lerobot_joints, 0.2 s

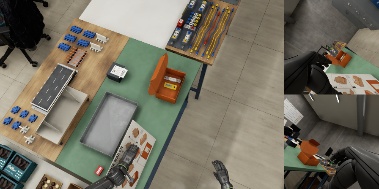R joints -11 71 -8 127 -13 -15 85, 499 -255 212, 63 34 -69, 68 18 71, 66, tips 13 0 105, 18 79 105, 3 79 105, -11 79 102, -23 80 90. L joints 66 71 -51 131 55 -61 33, 510 221 329, 41 0 -91, -83 43 -37, 81, tips 13 8 104, 17 -87 105, 4 -87 105, -11 -87 102, -24 -86 87. Torso joints 783. Base. Camera 210 13 1853, 41 12 -91, 11 -99 -8
{"right_j1.pos": -11.2, "right_j2.pos": 71.3, "right_j3.pos": -8.0, "right_j4.pos": 127.0, "right_j5.pos": -13.2, "right_j6.pos": -15.0, "right_j7.pos": 85.0, "right_grip.pos": 82, "right_thumb_x.pos": 12.6, "right_thumb_y.pos": 0.0, "right_thumb_z.pos": 104.8, "right_index_x.pos": 17.7, "right_index_y.pos": 78.8, "right_index_z.pos": 105.0, "right_middle_x.pos": 3.1, "right_middle_y.pos": 78.6, "right_middle_z.pos": 105.2, "right_ring_x.pos": -10.5, "right_ring_y.pos": 78.9, "right_ring_z.pos": 102.2, "right_little_x.pos": -23.4, "right_little_y.pos": 79.8, "right_little_z.pos": 89.9, "left_j1.pos": 65.7, "left_j2.pos": 71.1, "left_j3.pos": -51.1, "left_j4.pos": 130.7, "left_j5.pos": 54.9, "left_j6.pos": -61.2, "left_j7.pos": 33.2, "left_grip.pos": 100, "left_thumb_x.pos": 12.8, "left_thumb_y.pos": 7.8, "left_thumb_z.pos": 103.9, "left_index_x.pos": 17.3, "left_index_y.pos": -87.0, "left_index_z.pos": 105.0, "left_middle_x.pos": 3.8, "left_middle_y.pos": -86.7, "left_middle_z.pos": 105.5, "left_ring_x.pos": -10.7, "left_ring_y.pos": -86.7, "left_ring_z.pos": 102.3, "left_little_x.pos": -23.6, "left_little_y.pos": -85.8, "left_little_z.pos": 87.0, "t1.pos": 783.3, "forward.pos": 0.0, "left.pos": 0.0, "turn_left.pos": 0.0}

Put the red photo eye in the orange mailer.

{"right_j1.pos": -11.5, "right_j2.pos": 71.3, "right_j3.pos": -7.7, "right_j4.pos": 127.2, "right_j5.pos": -13.3, "right_j6.pos": -15.1, "right_j7.pos": 85.0, "right_grip.pos": 82, "right_thumb_x.pos": 12.7, "right_thumb_y.pos": -0.2, "right_thumb_z.pos": 104.8, "right_index_x.pos": 17.6, "right_index_y.pos": 78.1, "right_index_z.pos": 105.5, "right_middle_x.pos": 3.6, "right_middle_y.pos": 78.6, "right_middle_z.pos": 105.2, "right_ring_x.pos": -10.5, "right_ring_y.pos": 79.6, "right_ring_z.pos": 102.1, "right_little_x.pos": -23.1, "right_little_y.pos": 79.1, "right_little_z.pos": 90.1, "left_j1.pos": 62.1, "left_j2.pos": 82.4, "left_j3.pos": -49.8, "left_j4.pos": 130.1, "left_j5.pos": 61.4, "left_j6.pos": -50.5, "left_j7.pos": 27.1, "left_grip.pos": 100, "left_thumb_x.pos": 12.8, "left_thumb_y.pos": 7.9, "left_thumb_z.pos": 103.9, "left_index_x.pos": 17.2, "left_index_y.pos": -86.9, "left_index_z.pos": 105.0, "left_middle_x.pos": 3.8, "left_middle_y.pos": -86.8, "left_middle_z.pos": 105.4, "left_ring_x.pos": -11.0, "left_ring_y.pos": -86.6, "left_ring_z.pos": 102.3, "left_little_x.pos": -23.7, "left_little_y.pos": -86.0, "left_little_z.pos": 86.9, "t1.pos": 783.3, "forward.pos": 0.0, "left.pos": 0.0, "turn_left.pos": 0.0}
